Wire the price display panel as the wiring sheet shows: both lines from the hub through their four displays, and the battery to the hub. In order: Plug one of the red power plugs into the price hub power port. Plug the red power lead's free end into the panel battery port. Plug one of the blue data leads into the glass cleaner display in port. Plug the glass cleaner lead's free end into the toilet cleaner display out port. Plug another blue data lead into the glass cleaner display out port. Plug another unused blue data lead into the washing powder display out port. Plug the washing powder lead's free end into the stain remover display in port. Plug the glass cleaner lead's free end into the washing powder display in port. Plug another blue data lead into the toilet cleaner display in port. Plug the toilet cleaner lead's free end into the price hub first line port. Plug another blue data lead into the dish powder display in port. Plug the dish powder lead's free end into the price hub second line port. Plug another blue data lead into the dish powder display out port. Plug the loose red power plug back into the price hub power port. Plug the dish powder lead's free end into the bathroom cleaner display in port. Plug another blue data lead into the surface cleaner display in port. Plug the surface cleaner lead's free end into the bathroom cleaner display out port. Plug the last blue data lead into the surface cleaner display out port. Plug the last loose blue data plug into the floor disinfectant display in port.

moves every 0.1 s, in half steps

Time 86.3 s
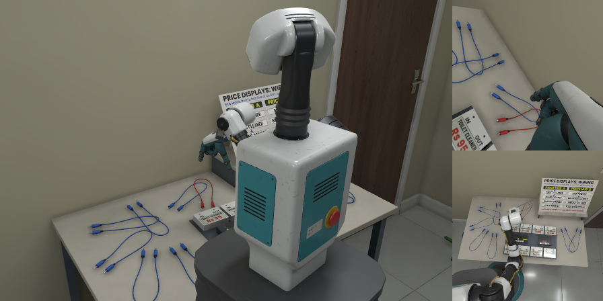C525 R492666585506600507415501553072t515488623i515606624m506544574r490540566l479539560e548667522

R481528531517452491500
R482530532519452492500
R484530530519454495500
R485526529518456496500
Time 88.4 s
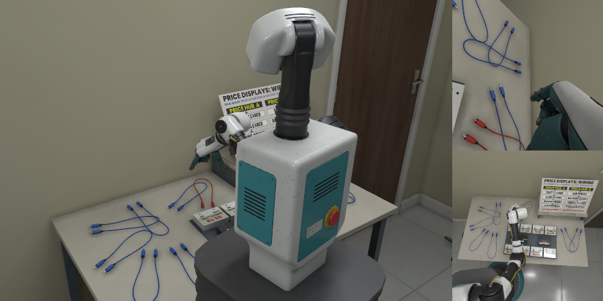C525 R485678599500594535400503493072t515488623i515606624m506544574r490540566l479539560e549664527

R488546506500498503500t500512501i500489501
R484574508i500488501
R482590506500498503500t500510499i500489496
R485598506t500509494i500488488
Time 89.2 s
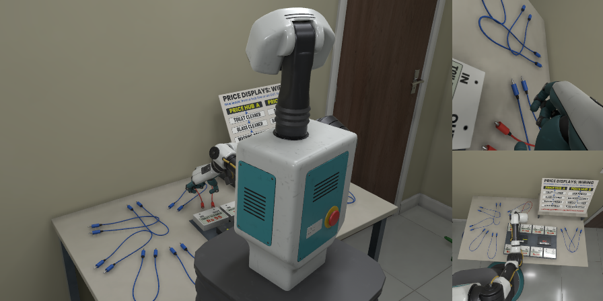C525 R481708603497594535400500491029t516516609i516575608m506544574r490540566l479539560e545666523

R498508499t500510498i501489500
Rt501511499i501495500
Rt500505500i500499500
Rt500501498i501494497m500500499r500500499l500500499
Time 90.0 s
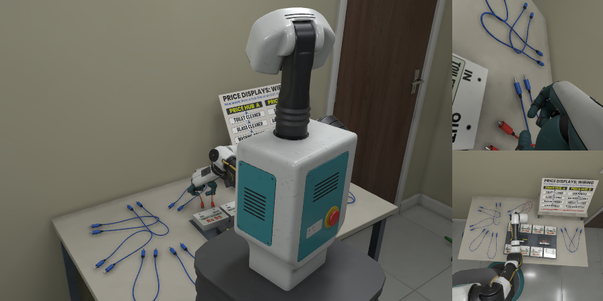C525 R480710604497594535400500491010t517529606i518564608m506544574r490541566l479539560e545666523

R494518511498500499500i500501500
R490530515
R490538513
R493538505
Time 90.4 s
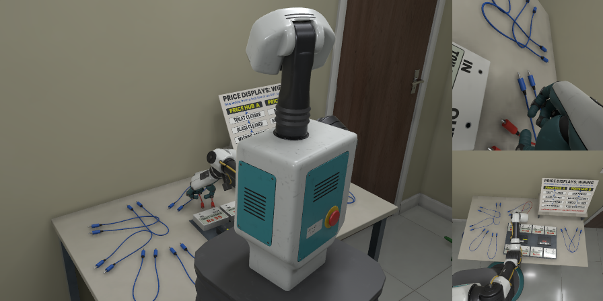C525 R479716607497594534400500491009t517530606i518564607m506544575r490541566l479539560e541663525

R499530502
R500522500
R498516499
R497510498500500500500
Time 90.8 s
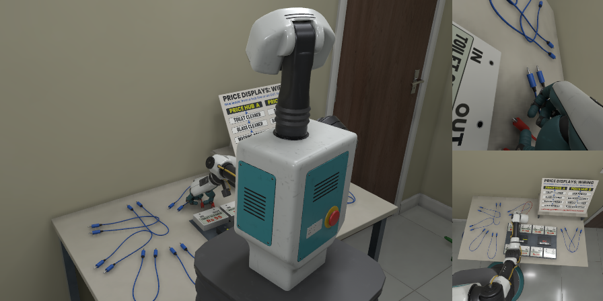C525 R479722607497594534400500491009t517530606i518564607m506544575r490541566l479539560e539662526

R498506496
R498504496
hold
hold
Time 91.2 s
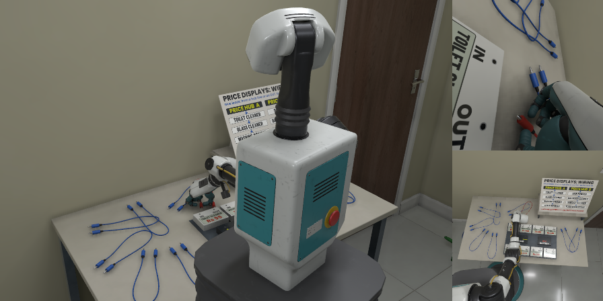C525 R478724607497594534400500491009t517530606i518564607m506544575r490541566l479539560e539662526

Rt500504500i500496501
Rt500505500
Ri500496501
Ri500495500
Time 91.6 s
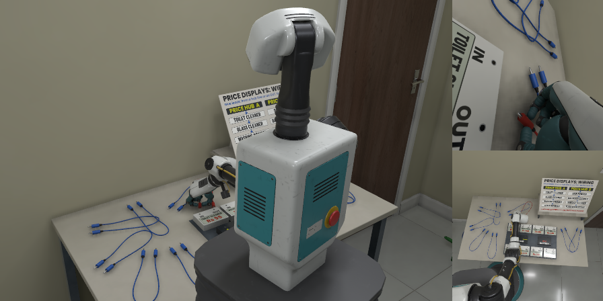C525 R478724607497594534400500491004t517533606i518561608m506544575r490541566l479539560e538662526

Ri500495500
Rt500499500i500499500
Rt501502498i501498498m500500499r500500499l500500499
Rt501507496i501494496m500500497r500500497l500500497
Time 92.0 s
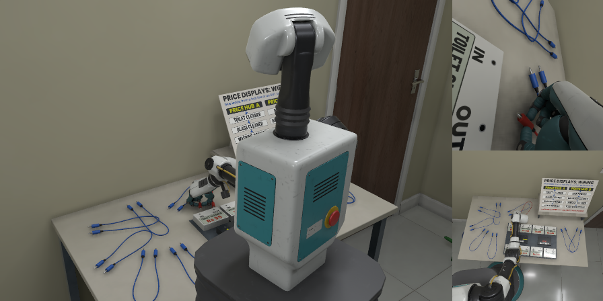C525 R478724607497594534400500491002t517534606i518558607m506544574r490541566l479539559e538662526

Rt502510494i502491495
R501492498t501507496i501492497m500500497r500500497l501500497
R501482498t501506497i501494497m500500497r500500497l501500497
R500468497t500502499i500497499m500500497
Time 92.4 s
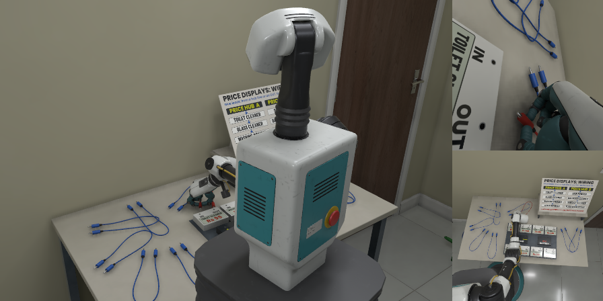C525 R478723607497594534400500491001t518535605i519557607m506544570r491540562l480539556e539662526

R500458497m500500497r500500497l500500498
R500448497m500500497l500500498
R500444497t500505498i501495498m500500497r499500497
R500460497
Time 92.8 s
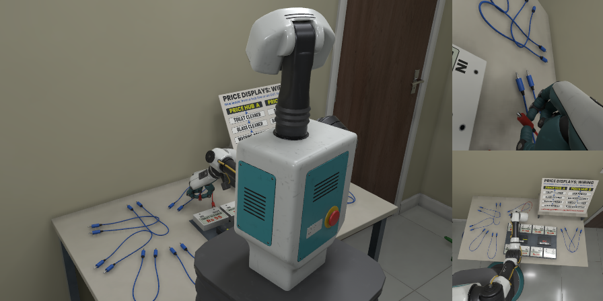C525 R478714607497594534400500491001t518535605i518558607m506544566r490540559l479539553e541663526

R501480498m500500497r500501498l500501499
hold
hold
Rm500501499r499501499l500501499
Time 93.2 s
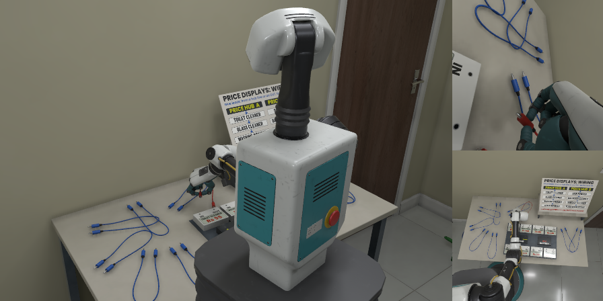C525 R478712607497594534400500491001t518535606i519557607m506544564r491541557l479540552e541663526

hold
R500480500499500504500
R501456506495502509500r500501499l500501499
R502428514494506513500
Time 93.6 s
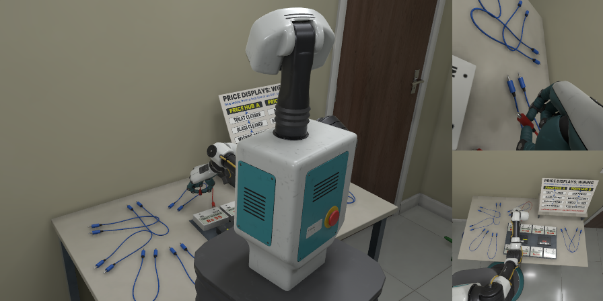C525 R478708608495594533400497492001t518535606i519557607m506545563r490542556l478541551e542662527

R501408518495512516500
R497396520495520516500
R495392522498524516500
R495394519500526516500
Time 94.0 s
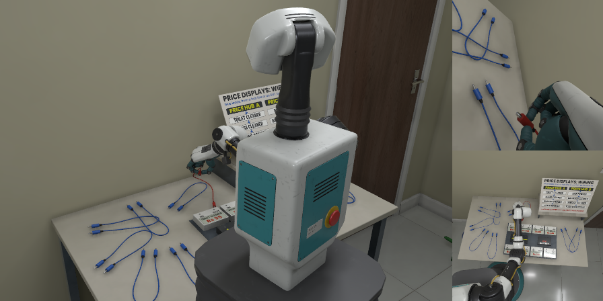C525 R478688612488594531401486504001t518535606i519557607m506545563r490542556l478542550e545660531

R495394519499528517500
R495396519498528522500
R497396520499528524500
R498400519499526524500
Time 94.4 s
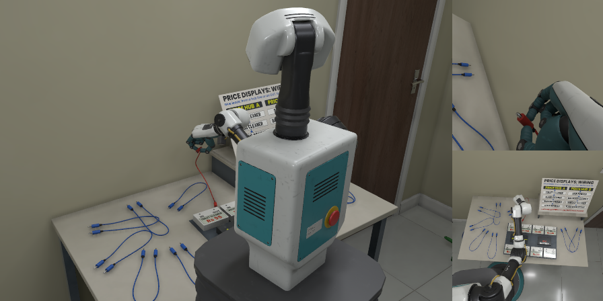C525 R476667617481592533407472524001t518535606i519557607m506545563r490542556l478542550e546658534

R496400518497524526500
R496400515496524528500
R497398513496522530500
R501400511496520530500
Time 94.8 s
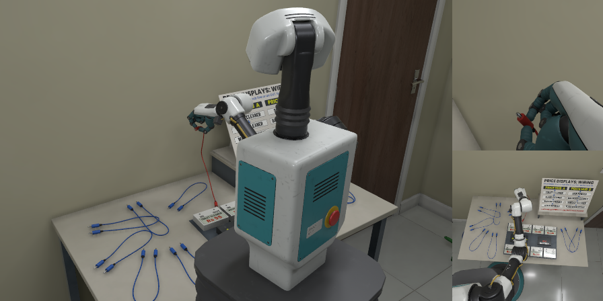C525 R475647621469588535420456540001t518535606i519557607m506545563r490542556l478542550e547654537

R501396511497518533500
R501396508497516533500
R502396507497514533500
R502394504495512532500
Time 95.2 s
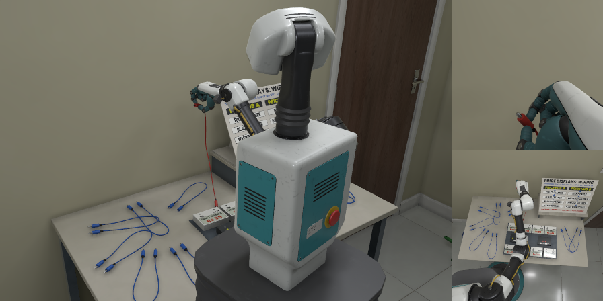C525 R475626624453580537438440550001t518535606i519557607m506545563r490542556l478542550e547650541

R503396502494512533500
R503402500498510532500
R504416498500506526500
R508444496500506516500
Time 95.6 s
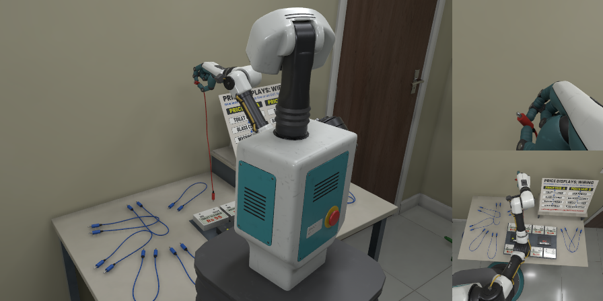C525 R475606625439569539455430555001t518535606i519557607m506545563r490542556l478542550e546645544

R518472494501506508500
R523494493500506503500
R526498493502506501500
R526496493500508500500
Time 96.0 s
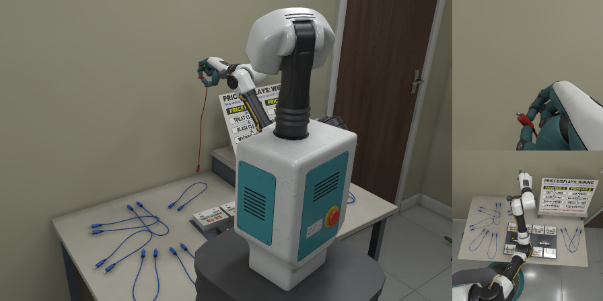C525 R480603624438567542460428557001t518535606i519557607m506545563r490542556l478542550e550646545

R523496493500508500500
R523496493500506500500
R523496493500506500500
R525496491500506497500
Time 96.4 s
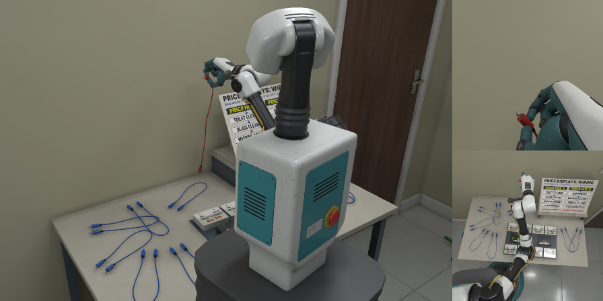C525 R485603624440567544463428559001t518535606i519557607m506545563r490542556l478542550e555647544

R525496491500506497500
R525496491498504496500
R523496493498504496500
R525494494498506496500
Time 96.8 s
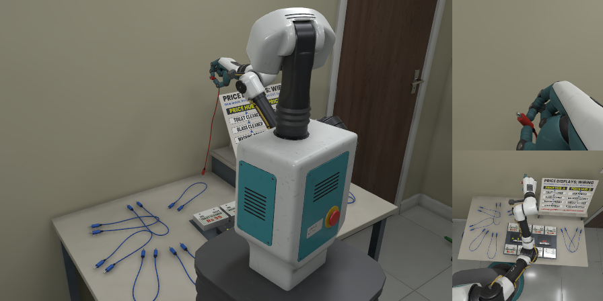C525 R490603623443569546464430561001t518535606i519557607m506545563r490542556l478542550e560647545

R523496493498506496500
R511514489497502495500
R495538483495498496500
R479558475494494495500t500504499r500501500
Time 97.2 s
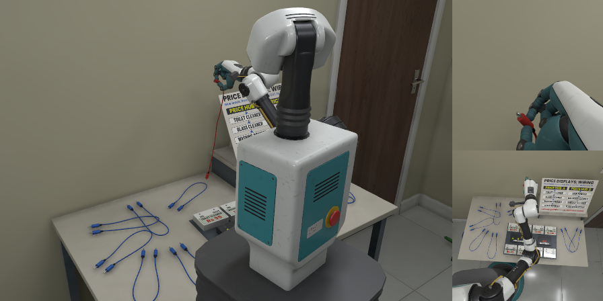C525 R493607621447572545463432564001t518535606i519557607m506545563r490542556l478542550e564648544

R469570468494492495500
R464574464495490496500
R463574460495488496500
R462572457495488496500
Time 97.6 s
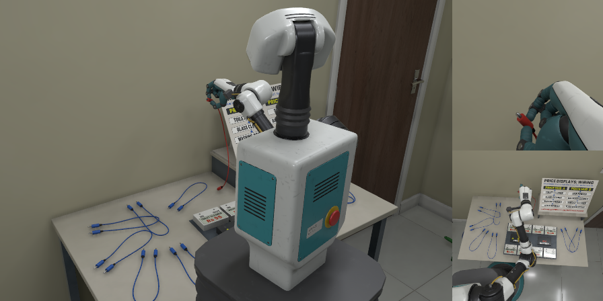C525 R486623614446575538457436564002t517535606i519557607m506545563r490543556l478542550e562656537

R461570456495488496500
R458570457495488496500
R458568457495488496500
R458566457494488495500
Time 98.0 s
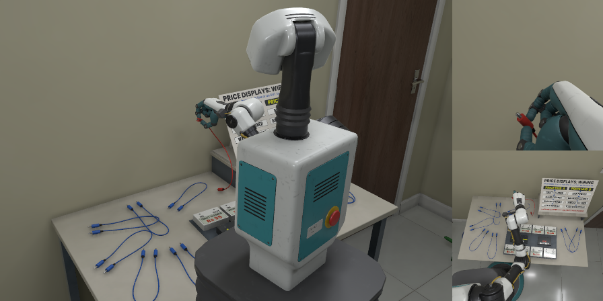C525 R478638606445578531450439562002t517535606i519557607m506545563r490543556l478542550e557664527

R459566458494486495500
R488570473487494490500
R534572496480506487500
R566572514474516485500t501505498i501495497
